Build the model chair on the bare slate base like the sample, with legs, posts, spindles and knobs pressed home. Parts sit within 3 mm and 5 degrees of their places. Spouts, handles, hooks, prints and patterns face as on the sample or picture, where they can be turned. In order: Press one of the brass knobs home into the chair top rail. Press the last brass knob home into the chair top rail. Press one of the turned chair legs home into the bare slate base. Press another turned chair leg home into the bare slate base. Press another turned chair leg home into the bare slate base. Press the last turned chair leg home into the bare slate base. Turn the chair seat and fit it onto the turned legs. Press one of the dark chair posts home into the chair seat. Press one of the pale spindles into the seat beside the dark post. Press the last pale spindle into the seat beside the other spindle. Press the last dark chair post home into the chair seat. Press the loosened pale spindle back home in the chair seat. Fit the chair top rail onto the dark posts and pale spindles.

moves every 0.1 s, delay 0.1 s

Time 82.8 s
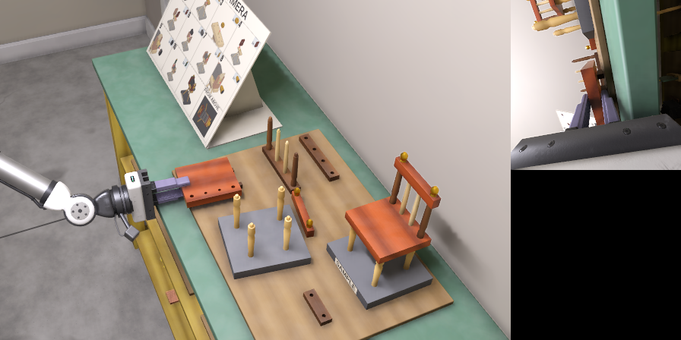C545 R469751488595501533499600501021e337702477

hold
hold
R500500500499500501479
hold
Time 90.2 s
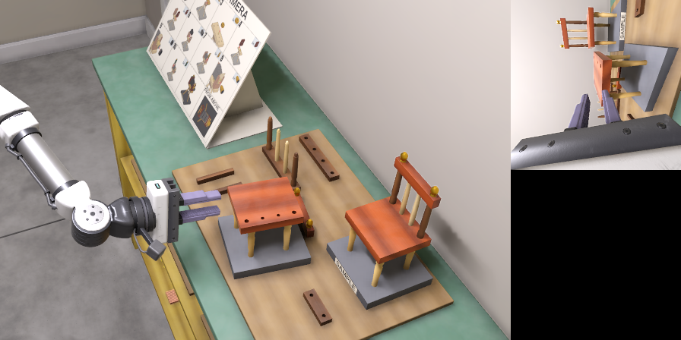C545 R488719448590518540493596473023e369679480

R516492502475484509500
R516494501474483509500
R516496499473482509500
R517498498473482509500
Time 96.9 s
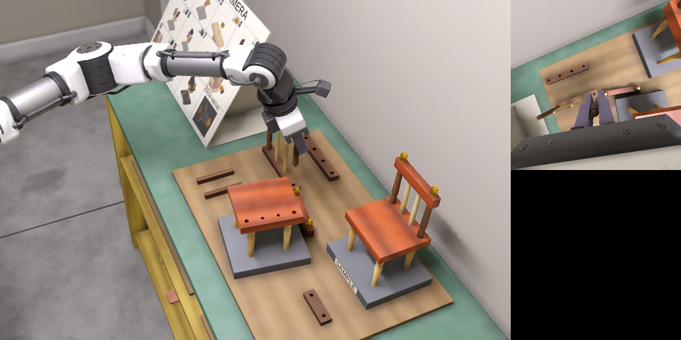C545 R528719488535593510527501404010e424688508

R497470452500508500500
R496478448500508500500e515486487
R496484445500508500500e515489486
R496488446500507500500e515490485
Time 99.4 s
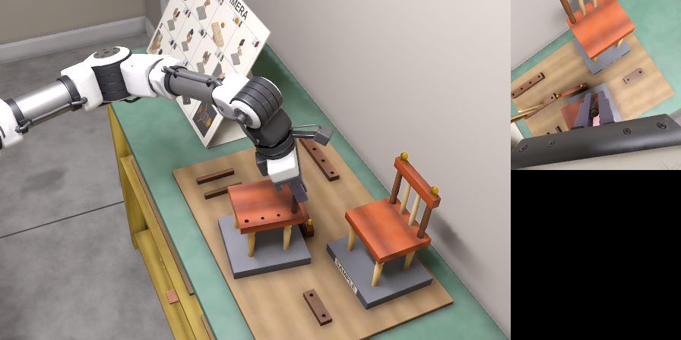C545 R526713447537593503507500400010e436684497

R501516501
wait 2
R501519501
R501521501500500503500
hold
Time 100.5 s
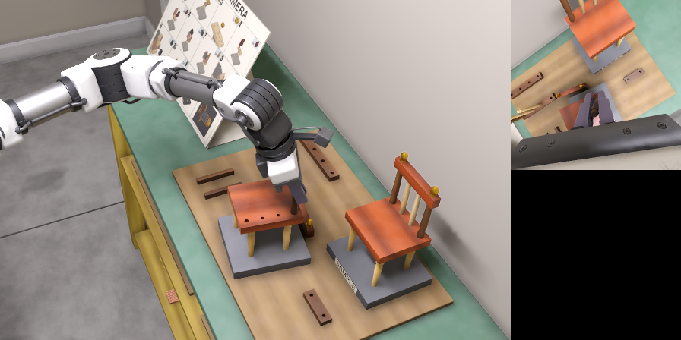C545 R526714447537593503507500400010e436685497

R500503500
R500501500500500500510
R500501500500500501507
hold
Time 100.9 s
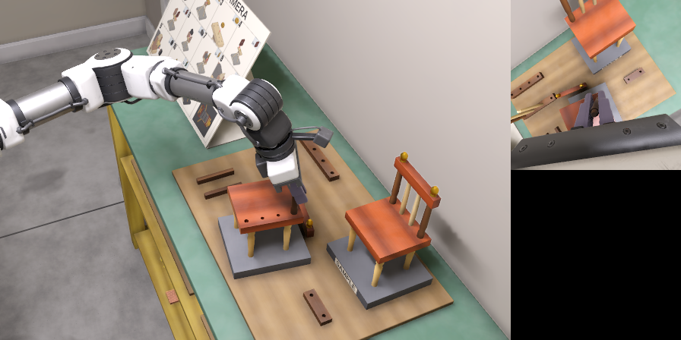C545 R526714447537593503507500400010e435685498

R500500500500500500500
hold
hold
hold
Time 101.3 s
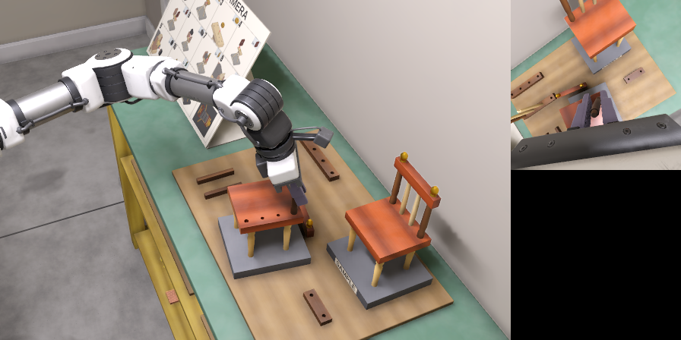C545 R526714447537593503507500400017e435685497

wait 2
R500490500
R500479500
R500467500e503480496
R500462500e504476494
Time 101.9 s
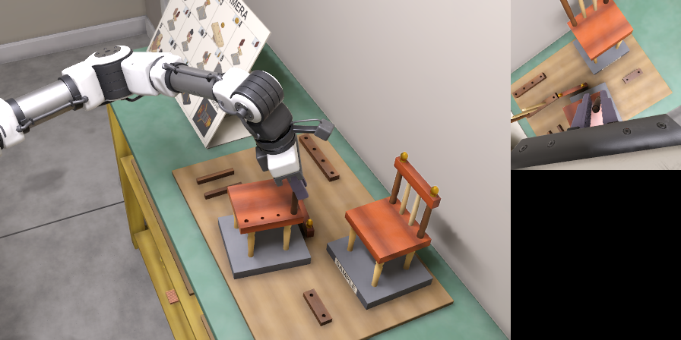C545 R526707447537593503507500400017e436681497

R500463501e501478496
R500472505500499500500
R499484514500498500500
R498496524500497500500
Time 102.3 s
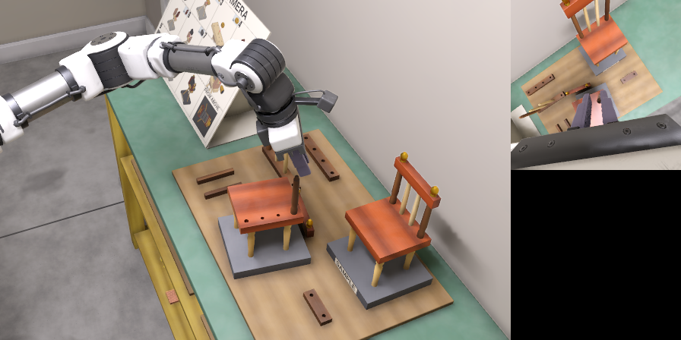C545 R526695448537593503508500400017e436674495

R498507536500495500500
R497515545500493500503e483508519
R497522550500491500500e480512521
R496525551500490500500e480515520
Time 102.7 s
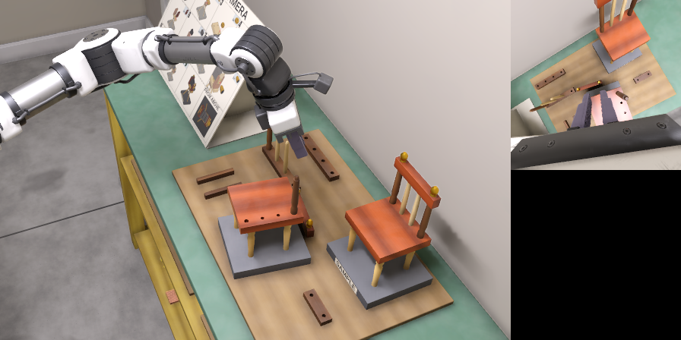C545 R525698463536593506515500401017e432676501

R496528551500490500500e481515518
R496529550500490500500
R496530549500490500500
R497531548500491501500
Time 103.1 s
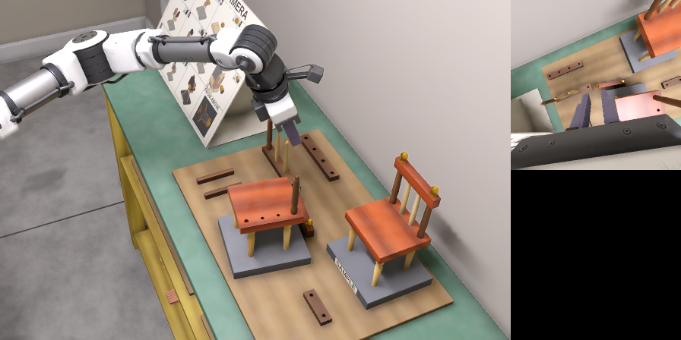C545 R523710484535593511529500404020e424682508

R497530542500492500500e485515510
R497529536500493500500e488511508
R498526525500495500500
R499520515
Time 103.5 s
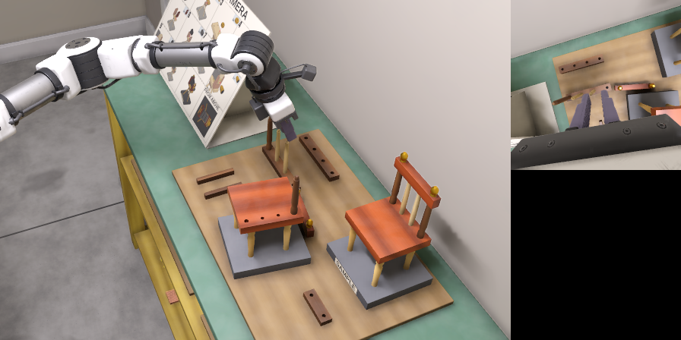C545 R522722500533593514539500408020e418688512

R500512506501499500500
hold
hold
hold
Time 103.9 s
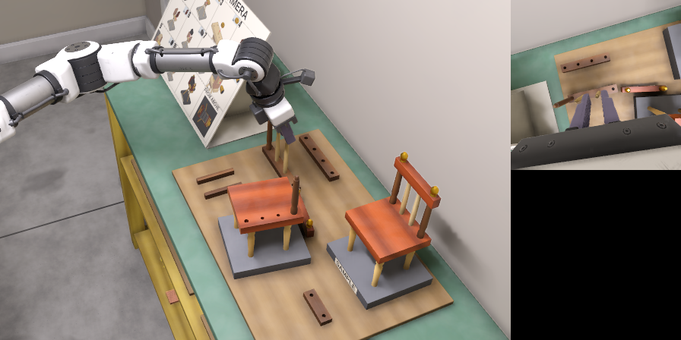C545 R522726503533593515540501409020e416691513

hold
R501507501
R503514501
R504522502
R505525501
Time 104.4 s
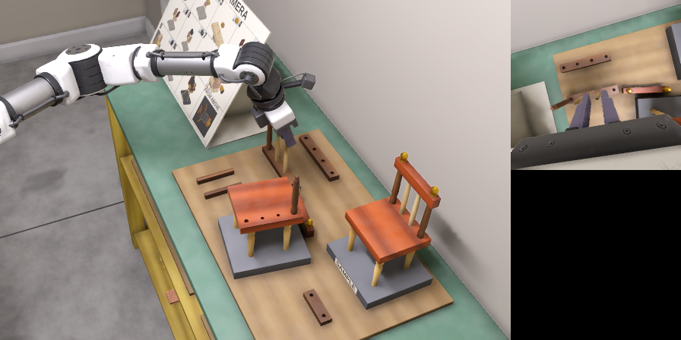C545 R522729503533593515540501409020e417692513

R504527502
R503526501
R502521501e499509499
R501515500e499504500
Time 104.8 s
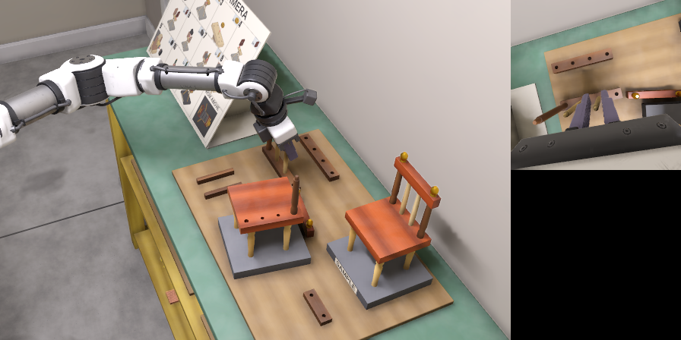C545 R524740504533593515540501409020e417698512

R500507500
hold
hold
R500500500499500500480
hold
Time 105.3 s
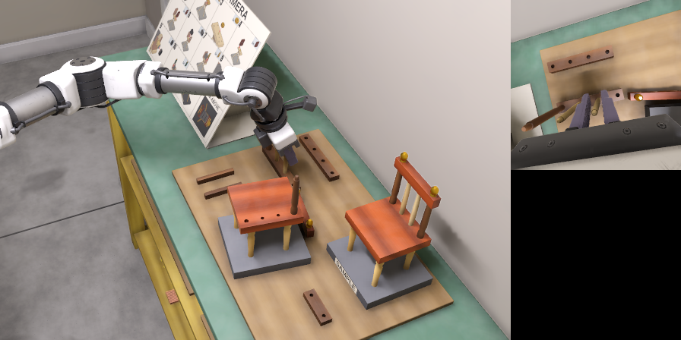C545 R524743504533593515540501409020e417699512

hold
hold
hold
hold
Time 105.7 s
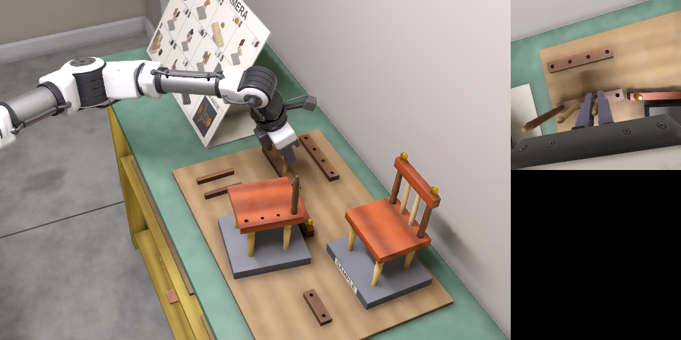C545 R524743504533593515540500409008e417699512

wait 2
R500493500
R500484500
R499473499500501500500
R497465497500502500500
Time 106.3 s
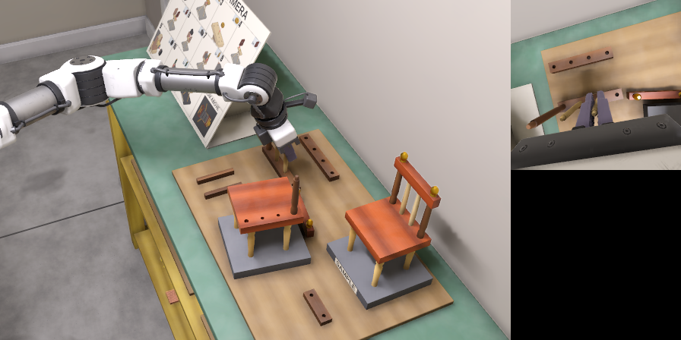C545 R524740504533593515540500409008e417698512

R492458491500503500500e498479504
R488455486500504500500e496477505
R482457478500505500500e493479506
R479463471500506500500
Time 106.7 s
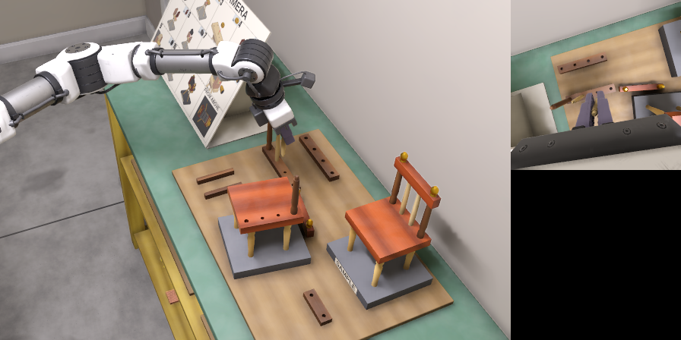C545 R521724501534593514537500407008e416691513

R478471462500506500500
R480477457500506501500
R484483452500506501500
R489487449499507501500e512492494
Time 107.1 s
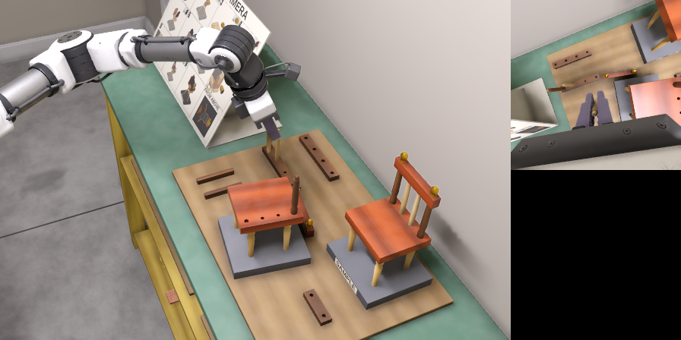C545 R513711486535593511529500404008e414686514

R496490447499506500500e517492489
R503490448499506500500e523489484
R510493449500506500500
R514495451500505500500
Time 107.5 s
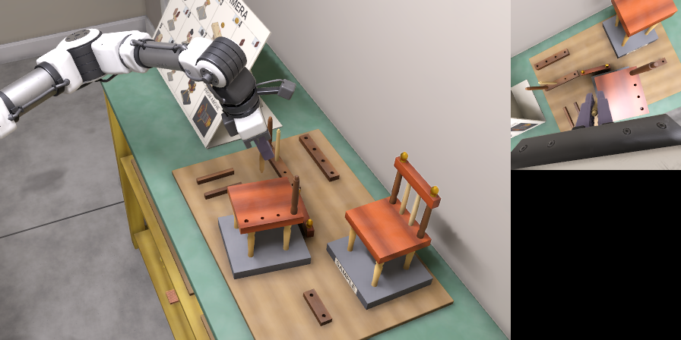C545 R511706465535593507521500402008e421682510

R516500457500504500500
R516504467500503500500
R512509479
R506512489499501500500e505503495
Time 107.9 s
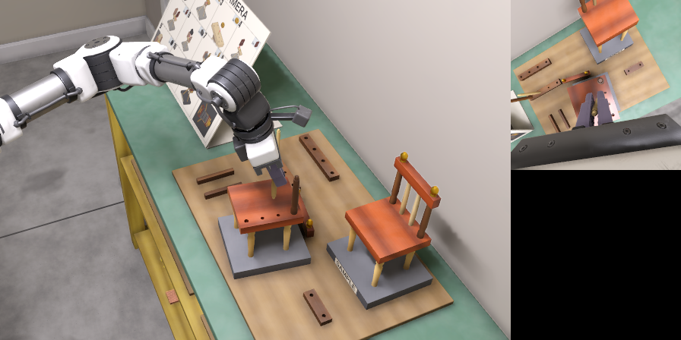C545 R517706448535593505515500401008e432681501

R502509496
hold
hold
R500503500
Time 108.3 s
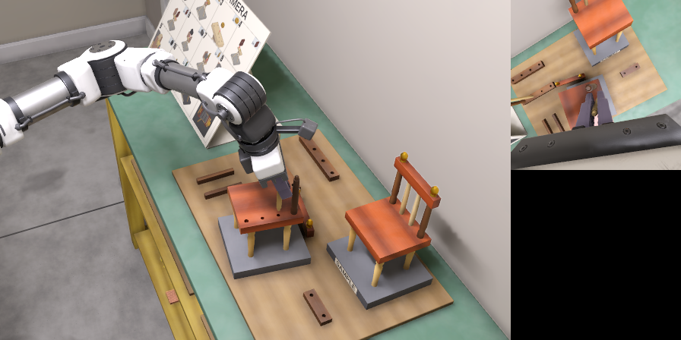C545 R519709445535593504514499401008e433682500

R501506500
R501507500
R500506500
R500506500
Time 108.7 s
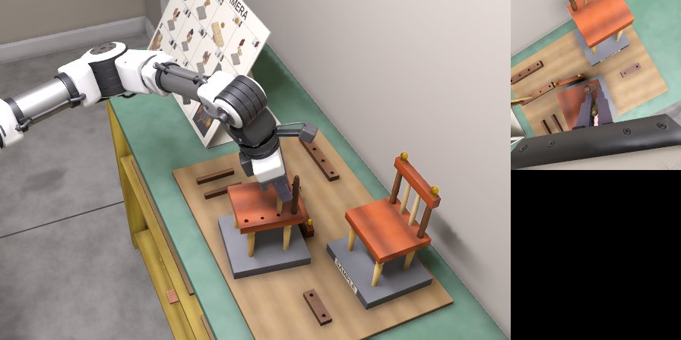C545 R519711445535593504514499401008e433683500

R500506500
R500506500
R500506500
R500509500
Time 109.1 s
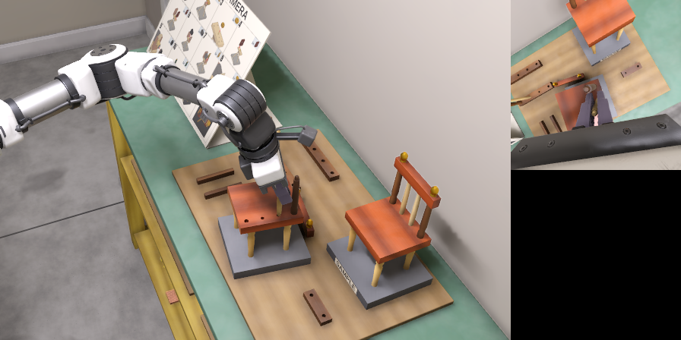C545 R519713445536593504514499401008e433684500

R501512500
R501515500
R501516500500500502500
hold
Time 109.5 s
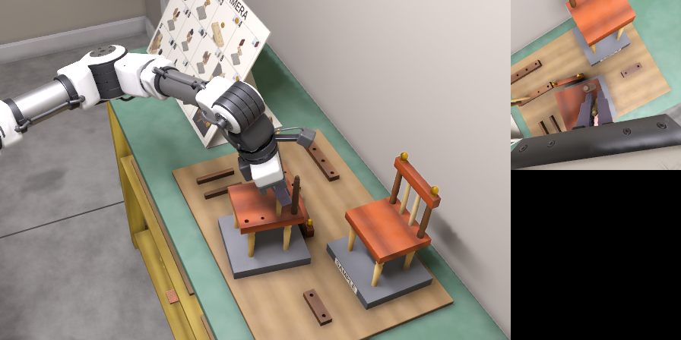C545 R519714445536593504514499401008e433685500

hold
R501512500
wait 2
R500508500500500500500
R500505500501500500500
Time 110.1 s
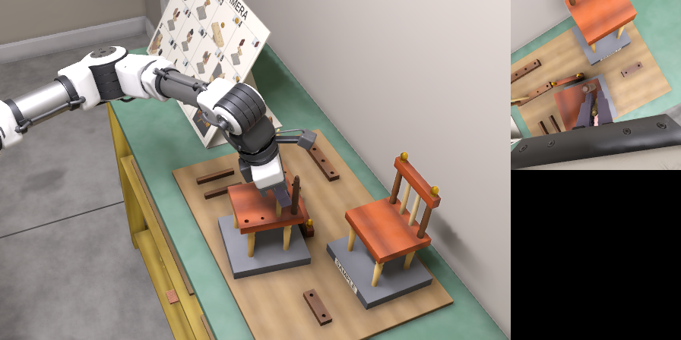C545 R519714445536593505514499401008e433685500

R500503500
R500501500500500500510
R500501500500500500508
hold
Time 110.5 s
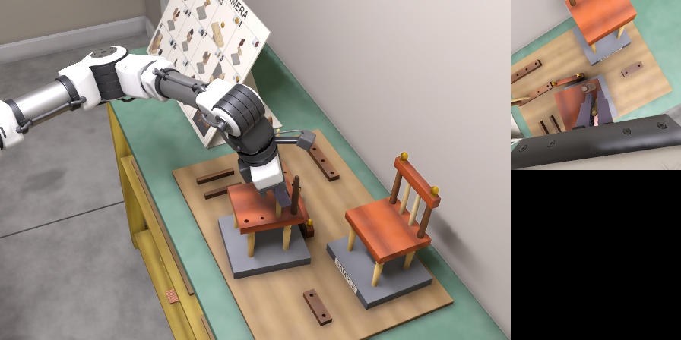C545 R519714445536593505514500401008e433685500

hold
R500500500
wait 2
R500490500
R500479500e503485497
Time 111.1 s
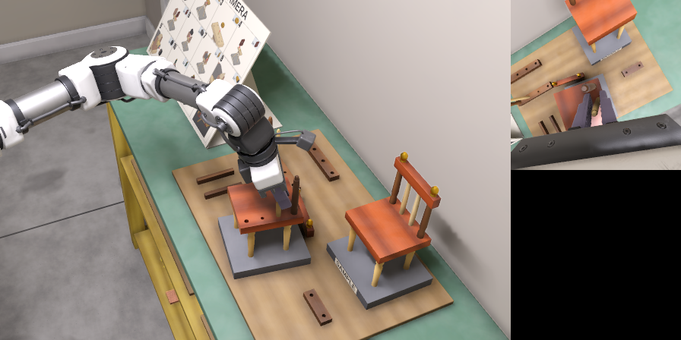C545 R519715445536593505514500401016e433685500

R500467500e502478497
R500462500
R500465501
R500469504500499500500
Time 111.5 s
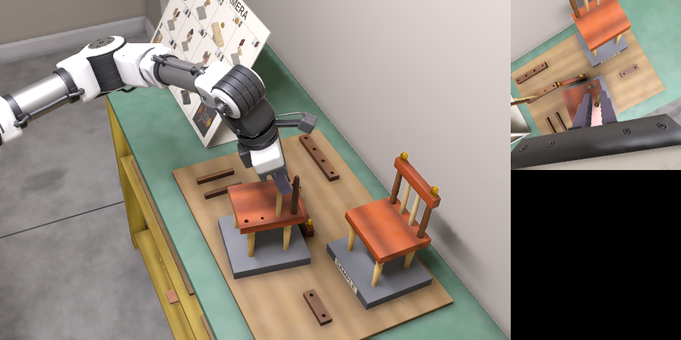C545 R518703445536593505514500401016e434678499

R499482514500498500500
R499493525500497500500
R500504537500496500500e484502516
R500511545500495500505
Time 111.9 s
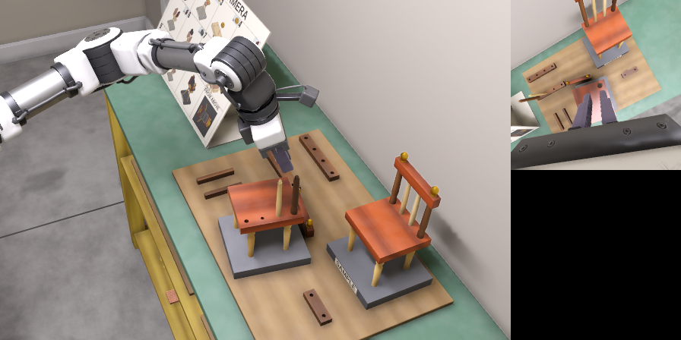C545 R518695450536593506516500401016e433675499

R500517551500493500500
R499520552500492500500
R499523552500492500500e480511517
R499523552500492500500
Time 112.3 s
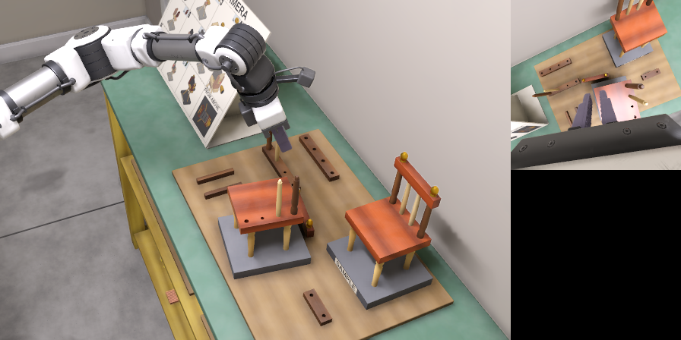C545 R518700470535593509525500403020e425679507

R499523552500492500500
R500524551501492500500
R499526550501492500500
R499526549500492500500e485511509
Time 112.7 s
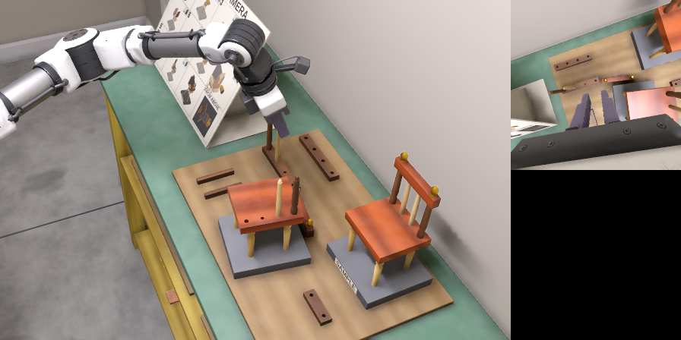C545 R518710491534593513536500407021e417684513

R499526544500493500500
R500526537500495500500
R500525525500497500500
R500519515500497500500
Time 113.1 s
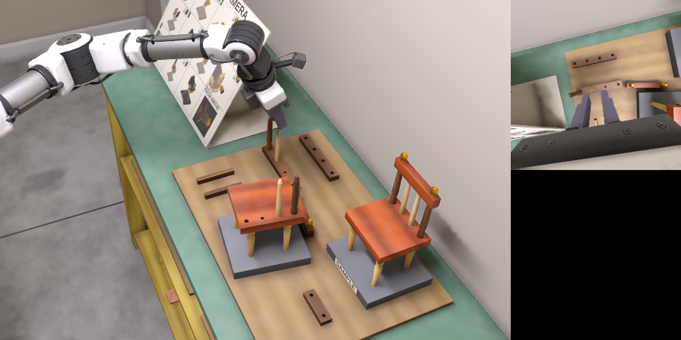C545 R517721508532593516544500410021e413689515

R500511506
R500504502
hold
hold
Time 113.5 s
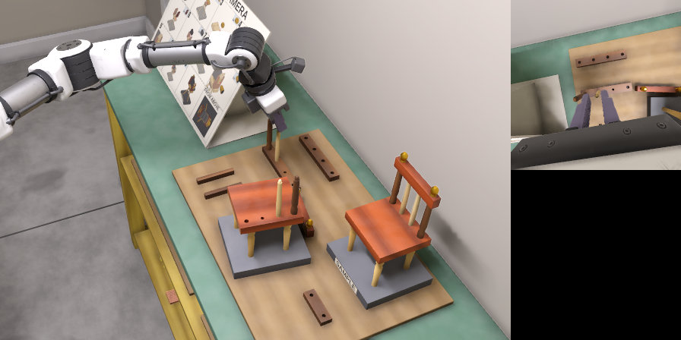C545 R517726513532593517547500411021e412692516

hold
hold
hold
R500499499
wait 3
R501507501
R503514502
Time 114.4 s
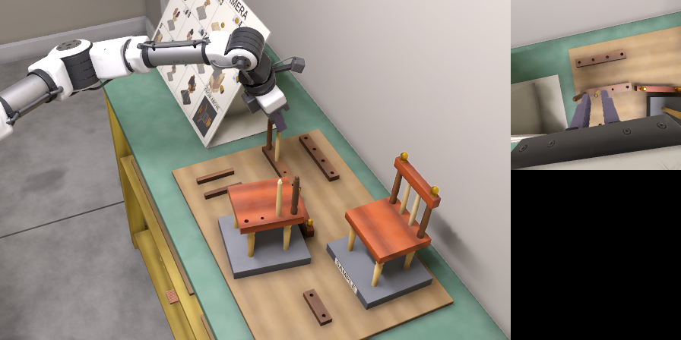C545 R517726512532593517546500411021e412692516

R504522502e500508499
R505525502e502509498
R504527502e501511498
R503526502
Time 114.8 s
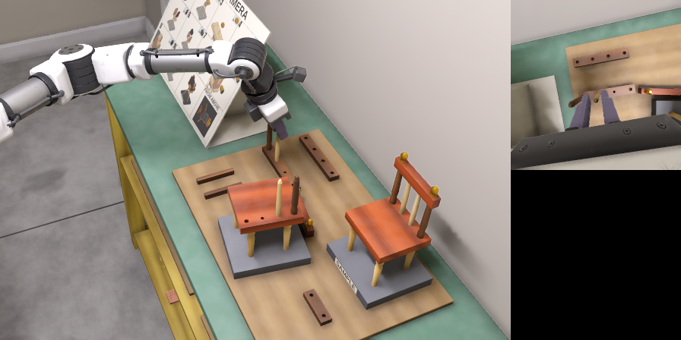C545 R518733513532593517547500411021e412695515

R502521501
R501515501
R501507500
hold
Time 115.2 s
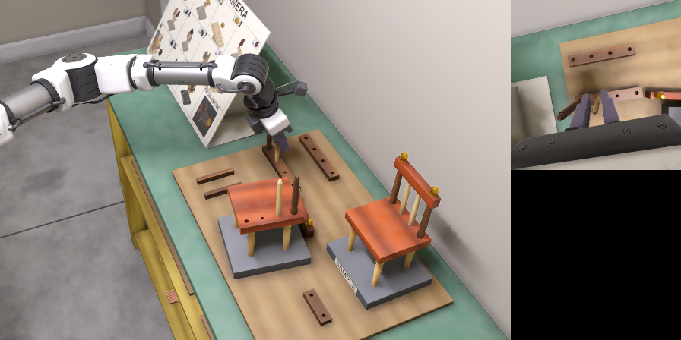C545 R519742514531593517546501411021e412699514

hold
R500500500500500500479
hold
hold
hold
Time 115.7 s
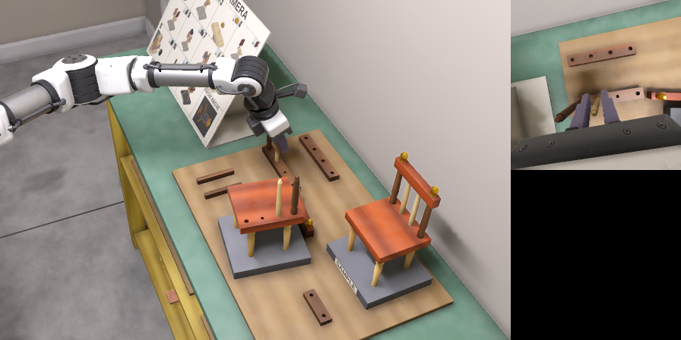C545 R519743514532593517546501411016e412700514

hold
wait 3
R500492500
R499483499
R495473494500502500500
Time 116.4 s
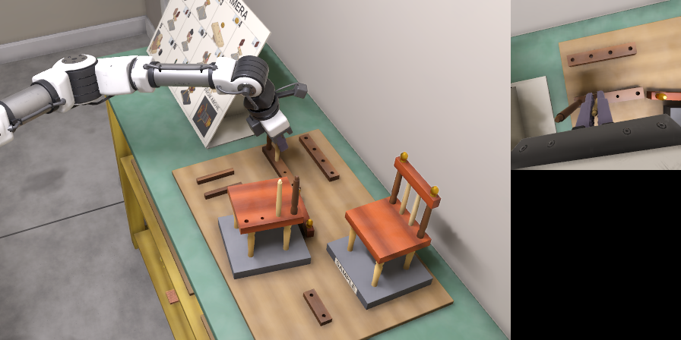C545 R519742514531593517547501411008e412699514

R490468487500503500500e493484506
R483465477500505500500
R478465467500506500500
R476467459500507500500
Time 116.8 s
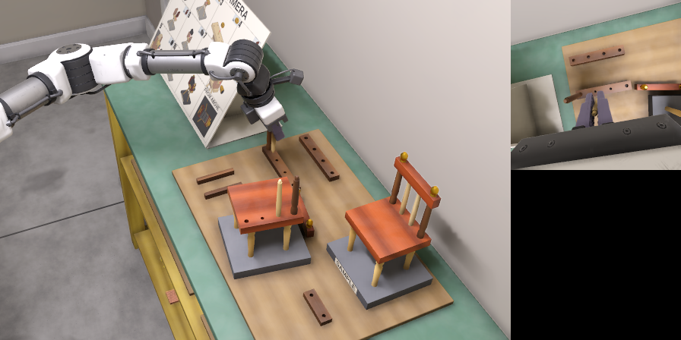C545 R516730509533593516543500410008e410694516

R478469456500507501500
R481471453500508501500e502485500
R485470452500508501500e506484498
R489471450499509501500e513484494
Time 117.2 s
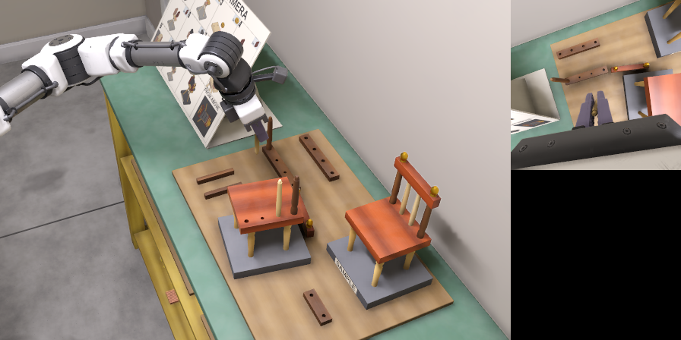C545 R507717491534593513534501406008e408689518

R493471450499509501500e518485491
R498471450500509500500
R502471449500508500500
R507475449500508500500e530481479
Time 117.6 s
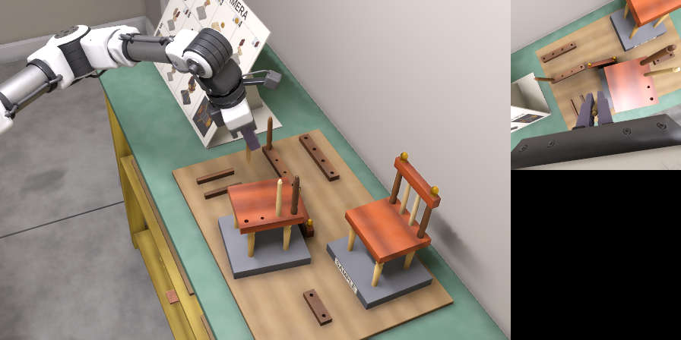C545 R504705471535593508522501402008e415683514

R511479450499508500500e528481478
R513491455499507500500
R513504462500505500500
R511519473500504500500
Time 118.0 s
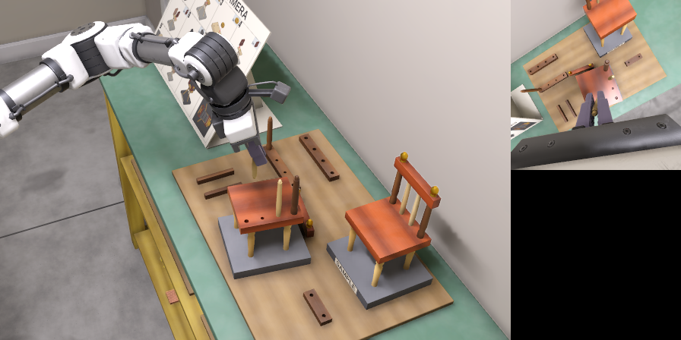C545 R508697451535594504512500401008e426676506

R508529483500504500500
R504529491
R501523496500502500500
R500512499
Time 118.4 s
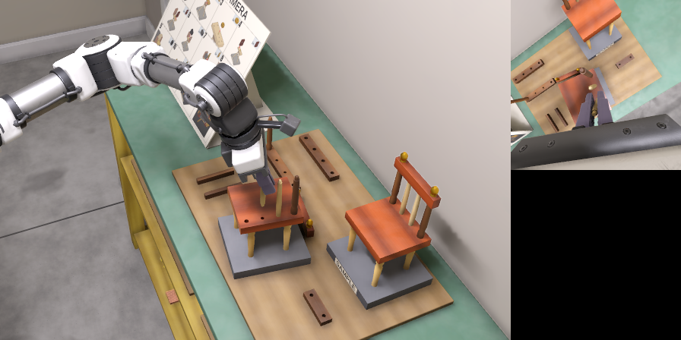C545 R511706443535594503507501400008e431681502

R500505500
hold
R500500500
hold
